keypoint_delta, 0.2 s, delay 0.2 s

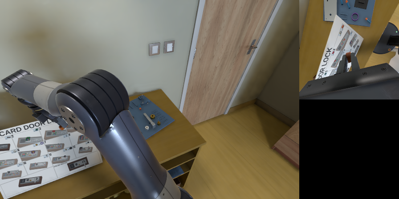R -363 454 390, 8 98 15, 89 0 -46, 14. Base. Camera 734, 0 64 77, 100 0 0

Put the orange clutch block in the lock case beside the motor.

R499500500513500493488500506 B514592500
